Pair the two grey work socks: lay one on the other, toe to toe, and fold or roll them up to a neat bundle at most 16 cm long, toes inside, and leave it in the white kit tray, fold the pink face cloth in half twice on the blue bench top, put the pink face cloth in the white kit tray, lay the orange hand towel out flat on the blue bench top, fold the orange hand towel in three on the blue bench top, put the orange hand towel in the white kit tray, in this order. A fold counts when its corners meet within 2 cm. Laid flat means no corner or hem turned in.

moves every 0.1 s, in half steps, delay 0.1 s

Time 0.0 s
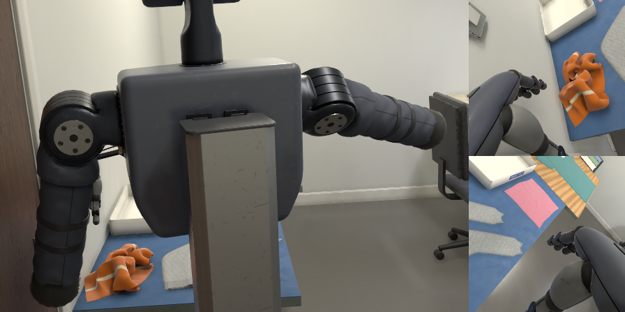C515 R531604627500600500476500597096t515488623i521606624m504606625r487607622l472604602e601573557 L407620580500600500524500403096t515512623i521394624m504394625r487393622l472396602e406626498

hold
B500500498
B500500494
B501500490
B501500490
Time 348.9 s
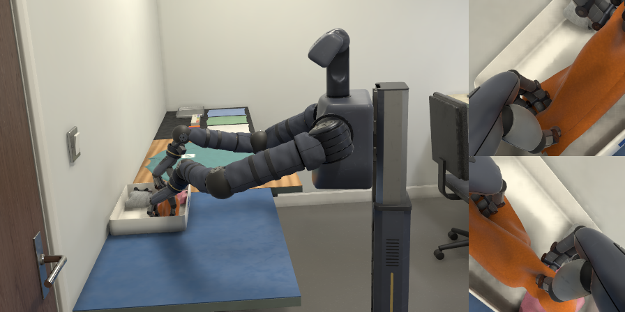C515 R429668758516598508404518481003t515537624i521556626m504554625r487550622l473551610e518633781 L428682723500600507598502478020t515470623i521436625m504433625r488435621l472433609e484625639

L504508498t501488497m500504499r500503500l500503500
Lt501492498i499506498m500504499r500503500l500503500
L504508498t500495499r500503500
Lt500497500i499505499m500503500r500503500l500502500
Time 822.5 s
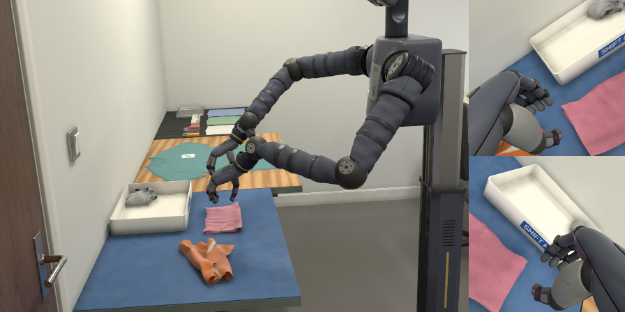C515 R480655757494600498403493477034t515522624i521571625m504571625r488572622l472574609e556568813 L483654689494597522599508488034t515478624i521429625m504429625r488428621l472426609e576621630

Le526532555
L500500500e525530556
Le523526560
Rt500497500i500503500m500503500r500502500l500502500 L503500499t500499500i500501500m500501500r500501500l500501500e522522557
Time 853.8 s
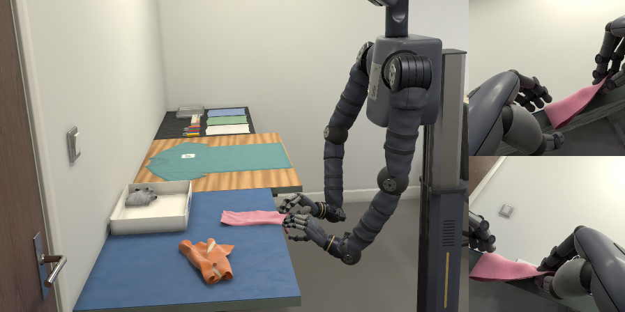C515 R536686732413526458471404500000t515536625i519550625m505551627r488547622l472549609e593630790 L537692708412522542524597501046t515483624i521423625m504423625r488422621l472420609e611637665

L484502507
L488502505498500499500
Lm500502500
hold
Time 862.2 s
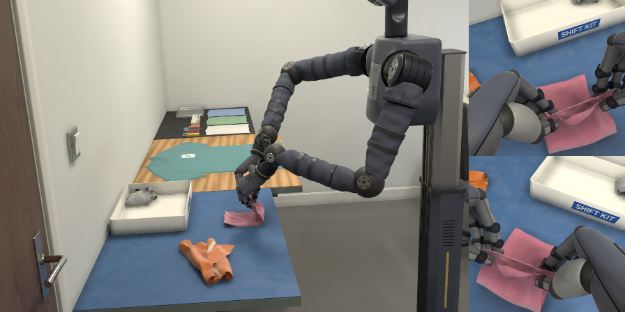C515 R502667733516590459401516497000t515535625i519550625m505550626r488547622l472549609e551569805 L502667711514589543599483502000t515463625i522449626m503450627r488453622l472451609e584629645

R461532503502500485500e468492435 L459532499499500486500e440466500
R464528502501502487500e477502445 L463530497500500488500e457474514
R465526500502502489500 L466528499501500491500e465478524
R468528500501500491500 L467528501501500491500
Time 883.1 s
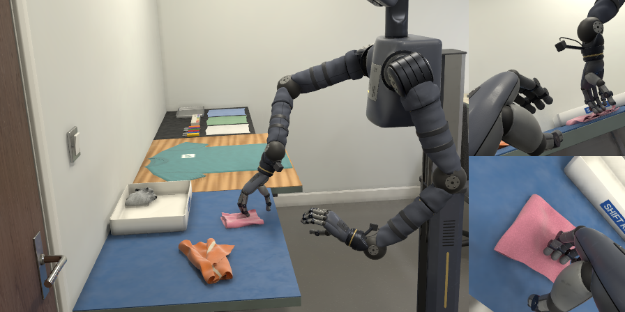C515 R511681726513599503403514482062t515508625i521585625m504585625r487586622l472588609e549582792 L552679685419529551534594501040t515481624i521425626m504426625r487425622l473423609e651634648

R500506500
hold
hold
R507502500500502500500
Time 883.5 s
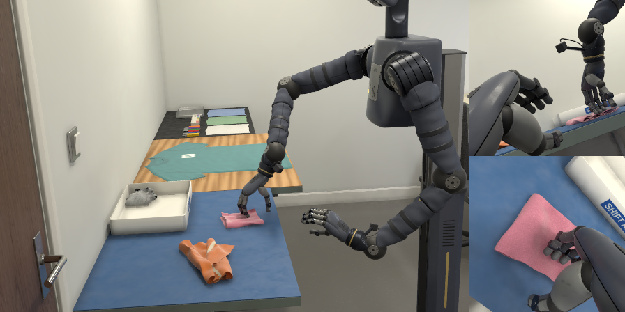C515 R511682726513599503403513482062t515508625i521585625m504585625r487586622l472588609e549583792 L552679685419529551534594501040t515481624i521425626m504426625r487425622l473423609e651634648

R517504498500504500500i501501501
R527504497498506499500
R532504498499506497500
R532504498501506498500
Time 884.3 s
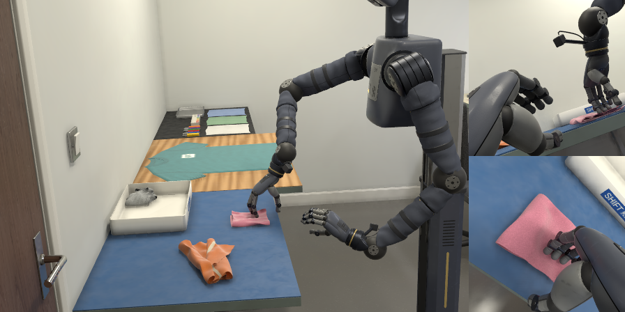C515 R521682725513599501401513490063t515508625i521586626m504586625r487586622l472588609e551587795 L552679685419529551534594501040t515481624i521425626m504426625r487425622l473423609e651634648

R533506499501508498500
R532506498499508497500
R532506498499506497500i500499499
R533508499500506496500
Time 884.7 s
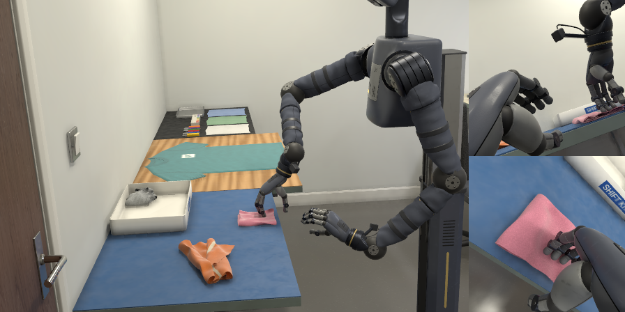C515 R527682724513599500401513495062t515508625i521586626m504586625r487586622l472588609e553589795 L552679685419529551534594501040t515481624i521425626m504426625r487425622l473423609e651634648

R534508497500506496500
R534506497501506498500
R534506497499506497500
R526506499
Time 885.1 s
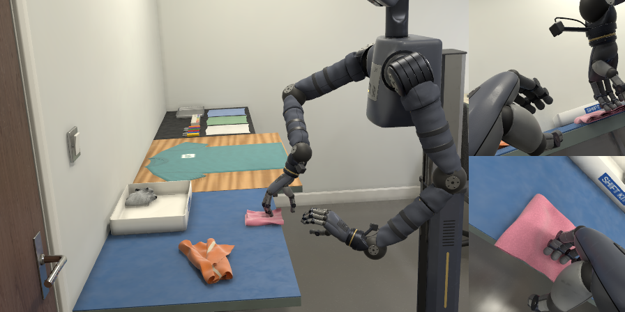C515 R534682724513599500401513500062t515508625i521585625m504585625r487586622l472588609e554592795 L552679685419529551534594501040t515481624i521425626m504426625r487425622l473423609e651634648

R515506502500502496500
R506508501i500500501
hold
hold
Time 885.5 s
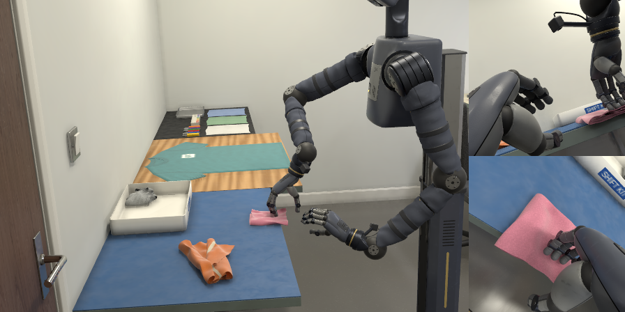C515 R536682724513599499401513501062t515508625i521585625m504585625r487586622l472588609e554592795 L553679685419529551534594501040t515481624i521425626m504426625r487425622l473423609e651634648

R503490502i500501500 L499502502501500498500
R503476502500500500500 L498502503501502498500e494500490
R502472504498500508500 L500502504e491502483
R508476507496500514500 L498502503502502501500e490502485
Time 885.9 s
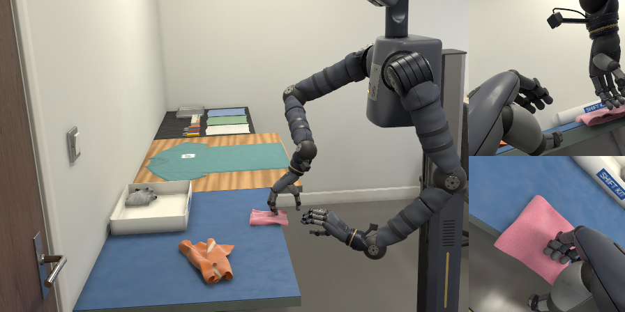C515 R537678724512599499401512501062t515508625i521586626m504585626r487586622l472588609e554591797 L552680685420529552534594501040t515481624i521425626m504426625r487425622l473423609e650634647

R516484512496498523500m500500499e510506515 L499502506502502501500
R521492515495496532500e517516515 L498502508502504501500
R521496515493496535500e523526516 L499504506
R521498515493498535500e524528514 L499504506499502502500
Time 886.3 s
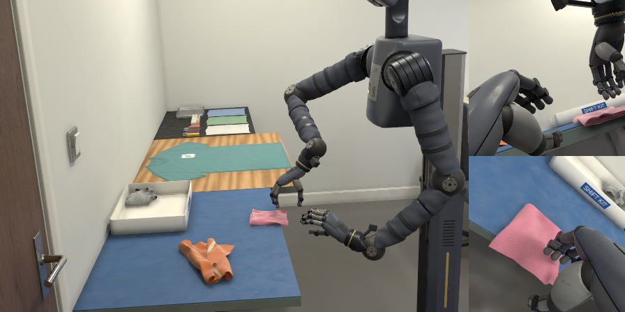C515 R539675726496600496400496500062t515508625i521586626m504585625r487586622l472588609e557592800 L552680686420528554534594501040t515481624i521425626m504426625r487425622l473423609e649635646

R521498515493498535500e526532511 L498502508501502503500
R521498515493496535500e535538516 L498502508
R521500515494496534500e546544520 L498502508502502501500
R519500516493498535500e551546520 L498502508501504503500
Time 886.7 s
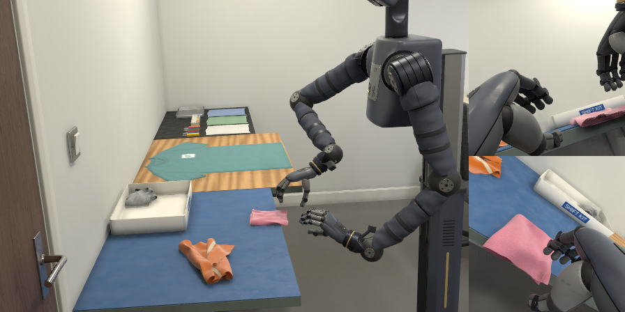C515 R543674729467594490406466498062t515508625i521586626m504585625r487586622l472588609e565602804 L551681688421526555533595501040t515481624i521425626m504426625r487425622l473423609e646635647

R517502515495498536500e551544516 L498504508
R515508514495496536500e550542513 L496504507
R514512513493496535500e551540509 L496504507501502503500
R512516512493496535500e549538503 L498506508
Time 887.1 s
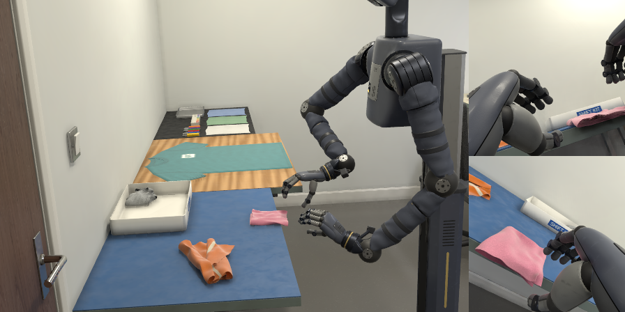C515 R546675732443581485418442498062t515508625i521586626m504585625r487586622l472588609e577611807 L551681690422525557531595501040t515481624i521425626m504426625r487425622l473423609e644636647

R507518511495496536500e546538497 L497506510500502500500
R507522509496494535500e543538490 L495506509501502503500
R507524509496494535500e544538484 L495506509501502503500
R505524507495496536500e543538479 L497506510
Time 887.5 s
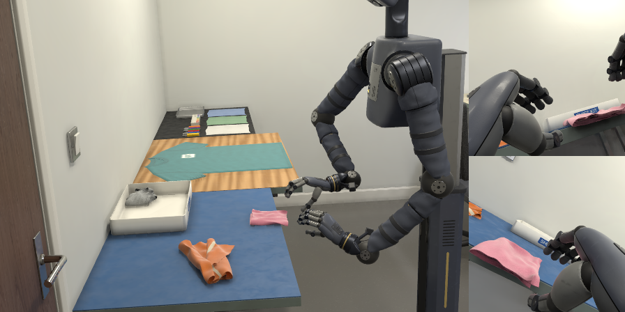C515 R547678734425562480437423498062t515508625i521586626m504585625r487586622l472588609e586619806 L550683692422523558529596501040t515481624i521425626m504426625r487425622l473423609e641637648

R505524507496496535500e539536472 L497506510499502502500
R505524507497496533500e531532467 L497506510501504503500
R503520506497496526500e527526470 L496504507
R502514504498496520500e525522477 L497504505
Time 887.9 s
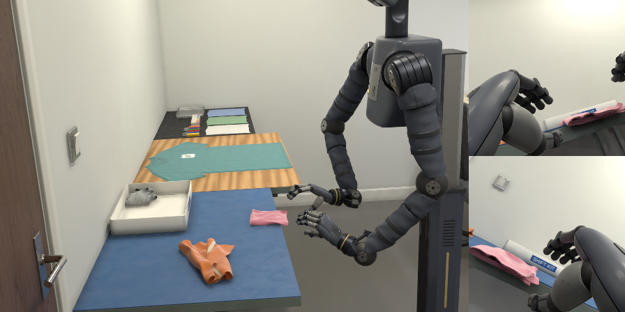C515 R548682736412540475459409499062t515508625i521586626m504585625r487586622l472588609e594627799 L549684694423522560528596501040t515481624i521425626m504426625r487425622l473423609e638638649

R501506503498498511500e517512487 L498502503
hold
R500500500
hold
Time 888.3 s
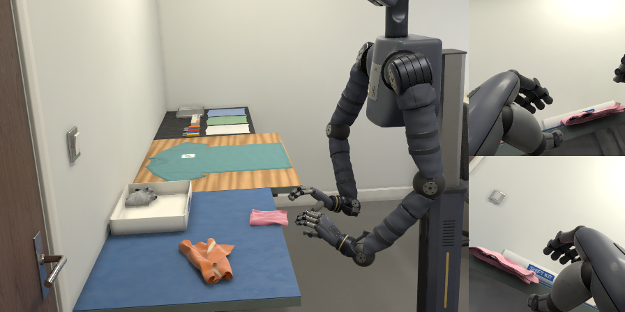C515 R548683736410534474465406499062t515508625i521586626m504585625r487586622l472588609e596628797 L549684695423522560528596501040t515481624i521425626m504426625r487425622l473423609e637638650

Rt500504500i500496500m500496500r500496500l500496500
Rt500511500i500489500m500489500r500489500l500489500
Rt500504500i500498500m500499500r500495500l500495500
Ri500498500m500498500
Rt500503500i500496500m500497500r500497500l500497500
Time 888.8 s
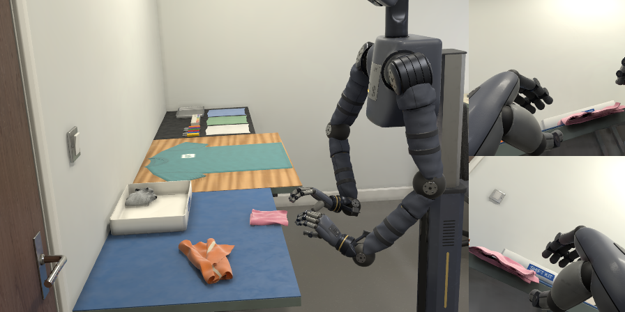C515 R548683736410534474465406499050t515515625i521580626m504579625r487578622l472580609e596628797 L549684695423522560528596501040t515481624i521425626m504426625r487425622l473423609e637638650

Rt500503500i500495500m500495500l500496500
Rt500504500i500495500m500495500
Rt500504499m500499500
Rt501510498i500494499m500498499
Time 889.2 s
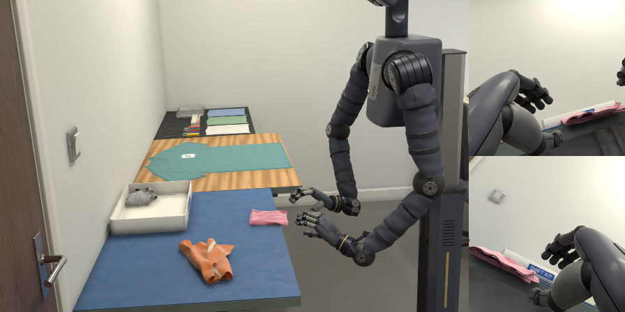C515 R548683736410534474465406499043t515517625i521575626m504575625r487575622l472577609e596628797 L549684695423522560528596501040t515481624i521425626m504426625r487425622l473423609e637638650

Rt500503500i500498500m500499500
Rt500499501i500501500
Rm500500501
hold
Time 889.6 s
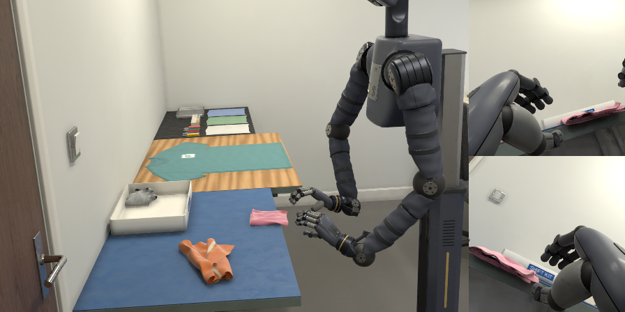C515 R548683736410534474465406499038t515521624i521573625m504574625r487575622l472577609e596628797 L549684695423522560528596501040t515481624i521425626m504426625r487425622l473423609e637638650

Rt500499500
hold
R498502499
R489508496500500504500
R479516492500500507500
R476516490
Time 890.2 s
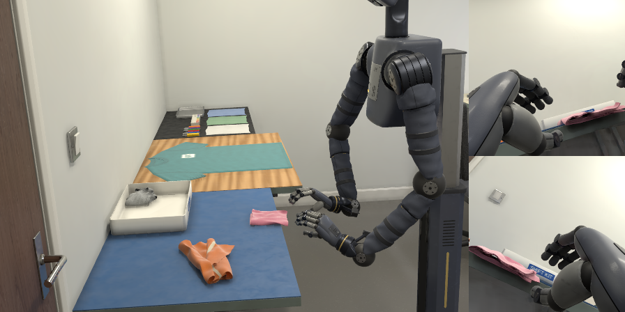C515 R546685736409532474467406499040t515519625i521575625m504574625r487575622l472577609e596629794 L549684695423522560528596501040t515481624i521425626m504426625r487425622l473423609e637638650

R477510491500500504500
R479506492
R481504493
R481502496
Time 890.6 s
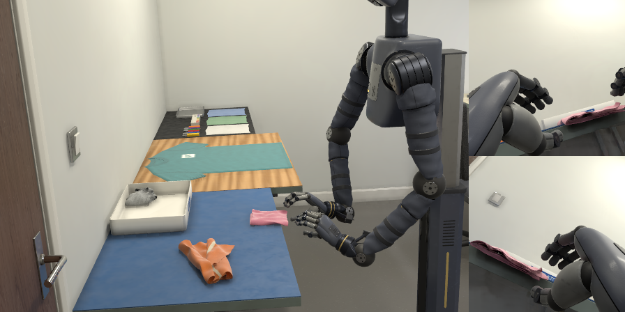C515 R541687734408529474470405499040t515519625i521575625m504574625r487575622l472577609e595631789 L549684695423522560528596501040t515481624i521425626m504426625r487425622l473423609e637638650

R481500496
R480500495501500503500
R480500495
R482500494
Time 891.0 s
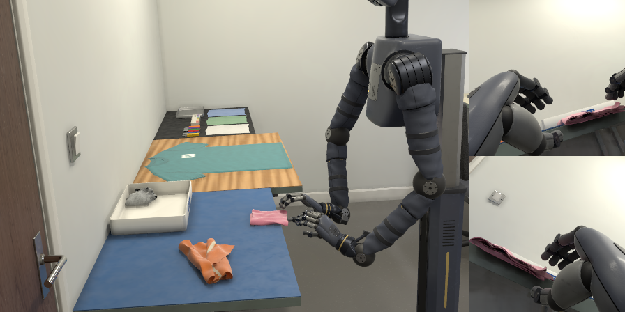C515 R537687733408529474471404499040t515519625i521575625m504574625r487575622l472577609e594631787 L549684695423522560528596501040t515481624i521425626m504426625r487425622l473423609e637638650

R482500494
hold
hold
hold
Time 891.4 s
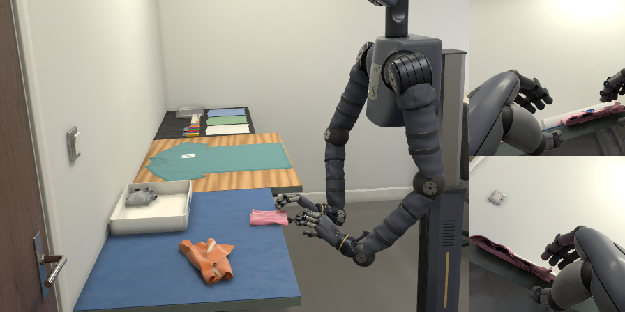C515 R534687732408529474471404499040t515519625i521575625m504574625r487575622l472577609e593631786 L549684695423522560528596501040t515481624i521425626m504426625r487425622l473423609e637638650

R500502500t500506500i500495500m500495500r500494500l500496500
hold
R500500500t500506500i500495500m500495500r500494500l500495500
Rt500505500i500495500m500494500r500494500l500495500
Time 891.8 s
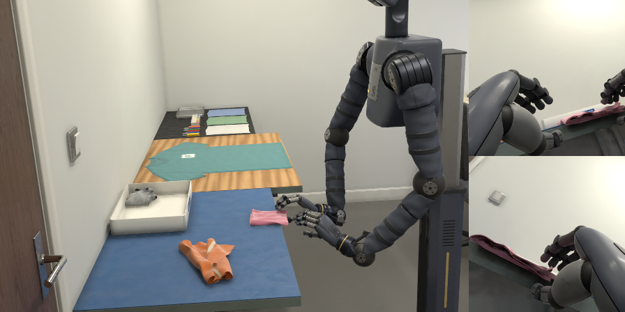C515 R534687732408529474471404499030t515525625i521570625m504569625r487569622l472573609e593631786 L549684695423522560528596501040t515481624i521425626m504426625r487425622l473423609e637638650

Rt500505500i500495500m500495500r500494500l500495500
Rt500505500i500494500m500494500r500494500l500495500
Rt500505500i500494500m500494500r500494500l500495500
Rt500505500i500494500m500494500r500494500l500495500
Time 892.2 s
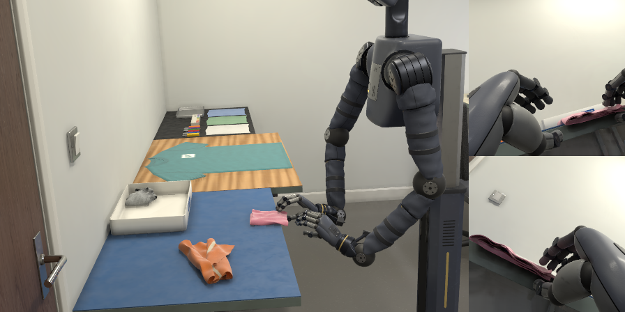C515 R534687732408529474471404499018t515530625i521563626m504563626r487562622l472567609e593631786 L549684695423522560528596501040t515481624i521425626m504426625r487425622l473423609e637638650

Rt500505500i500494500m500494500r500494499l500494500
Rt500505500i500494500m500494500r500494499l500494500
Rt500505500i500494500m500493499r500494500l500494500
Rt500506500i500494500m500492499r500495500l500494500
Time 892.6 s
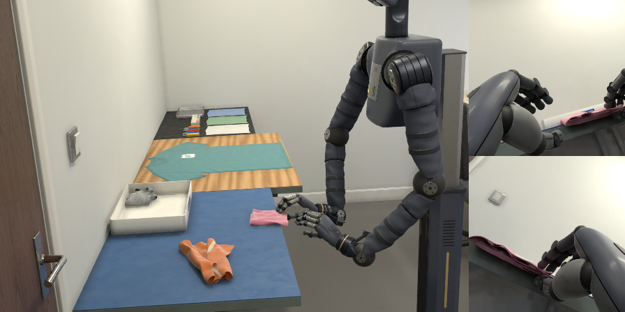C515 R534687732408528474471404499007t515536625i521557626m504559627r487555621l472560609e593631786 L549684695423522560528596501040t515481624i521425626m504426625r487425622l473423609e637638650

Rt500506499i500493499m500497498r500495500l500494500
Rt500507499i500491498r500494500l500494500
Rt500509499i500495499r500499500l501494500
Rt500507498i500494498m500496499r501497499
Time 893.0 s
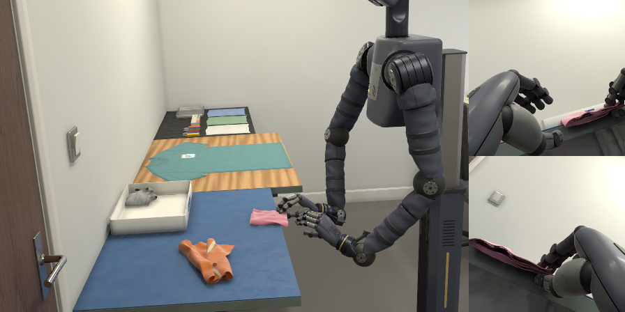C515 R534687732408528474471404499004t515538626i522556627m504558626r487553623l472552610e593631786 L549684695423522560528596501040t515481624i521425626m504426625r487425622l473423609e637638650

Rt501515494i499489496m500493498r501495498l501497500
Rt502523490i498484494m501491497r501495498
Rt502525489i498483493m501491496r501494497 L500500500
Rt502524490
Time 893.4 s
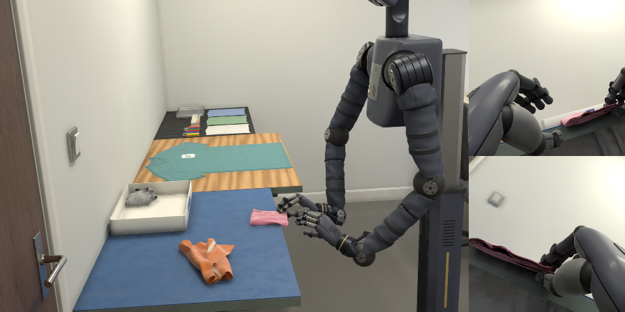C515 R534686732408528474472404499001t515540625i521556627m504557626r487551622l473550610e593631786 L549684695423522560528596501040t515481624i521425626m504426625r487425622l473423609e637638650

Rm500491496
Rt501519493i499485495m500492497r501497499
Rt501513496i499488496m500494498r500498499
Rt500509497i499490497m500495498
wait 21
R500500500500500500500
hold
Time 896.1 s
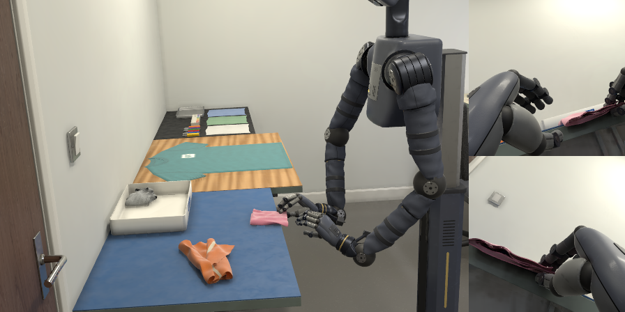C515 R534686732407527474472404499002t515539625i521556627m503557626r487550622l473549610e593631786 L549684695423522560528596501040t515481624i521425626m504426625r487425622l473423609e637638650

hold
Rt501512496i499490496m501495498
Rt501513496i499489496m501494498
R500500500500500500500t501514495
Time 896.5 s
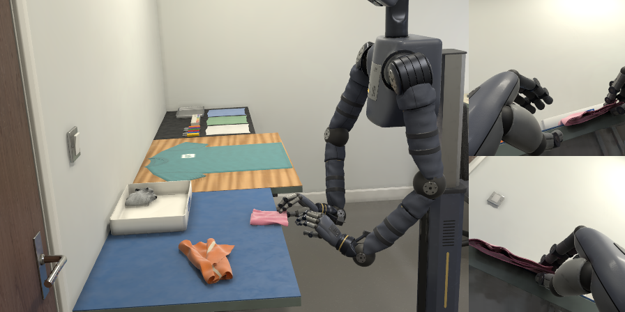C515 R534686732407527474472404499001t515540625i522556627m504556626r487549621l473550610e593631786 L549684695423522560528596501040t515481624i521425626m504426625r487425622l473423609e637638650

Rt501515495i499488496
Rt501516494i499487496m500494497
Rt501517494m500493497r501499500
Rt501516494m500494497l499500500
Rt500507496i499496497m500500498r500506501l499505500
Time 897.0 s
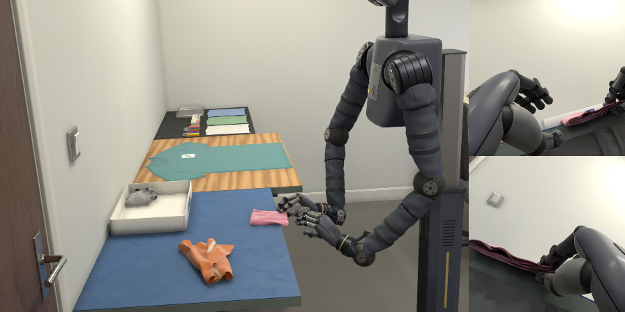C515 R534686732407527474472404499001t515540625i522555627m504556626r488549621l473549610e593631786 L549684695423522560528596501040t515481624i521425626m504426625r487425622l473423609e637638650

Rt500493499i499509500m500508499r499515501l498513501
Rt500485499i499514499m500512499r500518501l500520500
Rt500483501i499514499m501512500r500512500
Rt500488501i500508499r500509500l501508499
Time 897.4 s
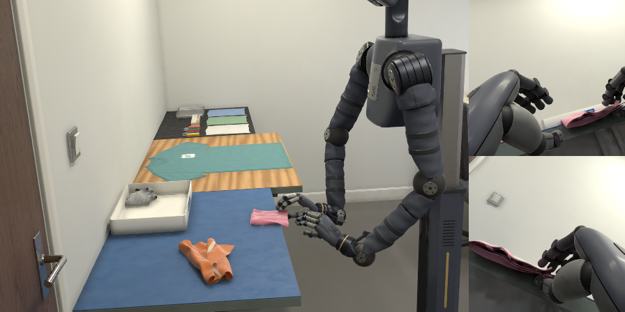C515 R534686732407527474472404499024t515528624i521567626m504567625r488565622l472567610e593631786 L549684695423522560528596501040t515481624i521425626m504426625r487425622l473423609e637638650

Rt500496500m500503500l501505499
hold
Rm500499500
hold
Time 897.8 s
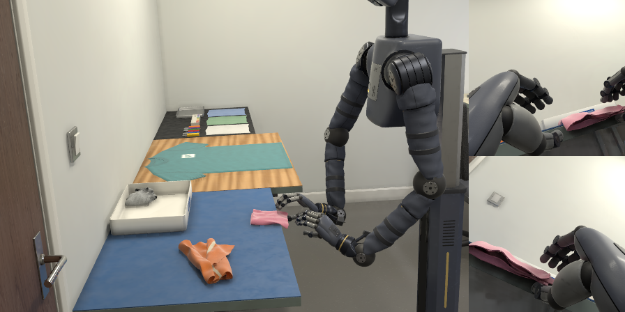C515 R534686732407527474472404499030t515524624i521569625m504569625r487570622l473572609e593631786 L549684695423522560528596501040t515481624i521425626m504426625r487425622l473423609e637638650

hold
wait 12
R503508499501504498500
R505516499502510497500
R508514498502512497500
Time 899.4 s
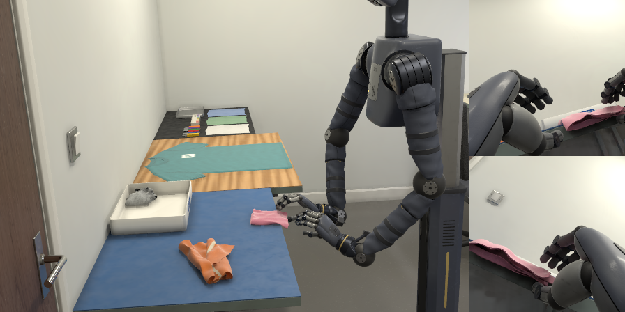C515 R534688732407529477471404500030t515524624i521570625m504569625r487570622l473572609e594632785 L549684695423522560528596501040t515481624i521425626m504426625r487425622l473423609e637638650

R510508499504510498500
R513506498503508499500
R512504500502506501500
hold
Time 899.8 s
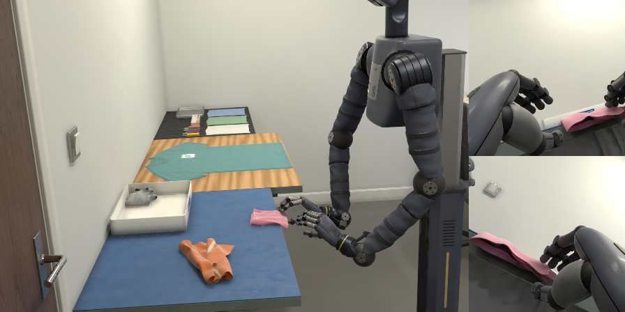C515 R537689732406530484470405500030t515524624i521570625m504569625r487570622l473572609e596633782 L549684695423522560528596501040t515481624i521425626m504426625r487425622l473423609e637638650

hold
hold
Rt500504500i500495500m500495500r500494499l500495500
hold
Ri500495500m500495500r500494500l500495500
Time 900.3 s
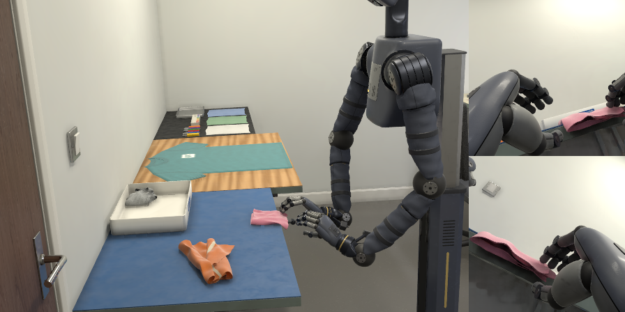C515 R537689732406529484470405500024t516527624i521566626m504566625r487566621l473569609e596633782 L549684695423522560528596501040t515481624i521425626m504426625r487425622l473423609e637638650

Rt499504500i500494500m500495500r500495500l500495500
Ri500495500m500495500r500495500
Rt500503500i500494500m500495500r500495500l500496500
Rt500504500i500494500m500495500r500495500l500496500
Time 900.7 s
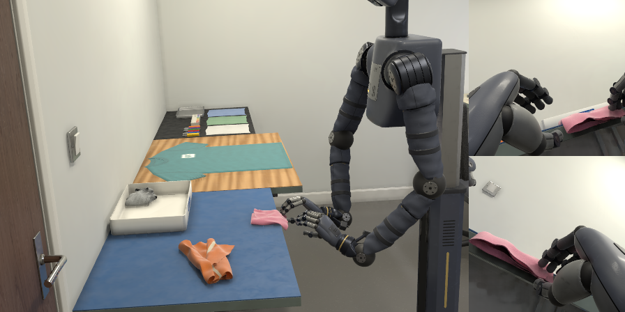C515 R537689732406529484470405500015t515530624i521560626m504560625r487560622l473564609e596633782 L549684695423522560528596501040t515481624i521425626m504426625r487425622l473423609e637638650

Rt500504500i500494500m500495500r500495500l500496500
Rt500504500i500494500m500495500r500495500l500496500
Rt500504500i500494500m500495500r500495500l500496500
Rt500504500i500494499m500495500r500495500l500496500
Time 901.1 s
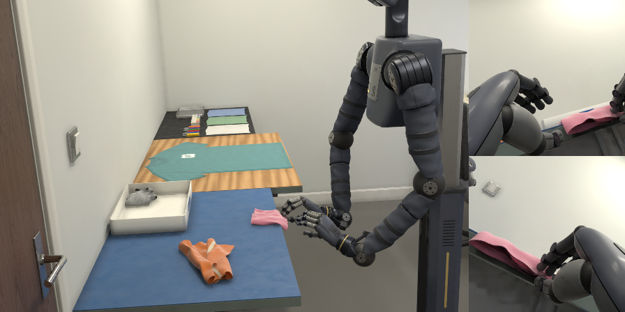C515 R537689732406529484470405500004t515535624i521553626m504554626r487554622l472559609e596633782 L549684695423522560528596501040t515481624i521425626m504426625r487425622l473423609e637638650

Rt500504500i500493498m500495499r500495500l500495500
Rt500505500m500494499r500495500l500495500
Rt500506500r500496500l500495500
Rt500508499i499497499m500496500l500495500
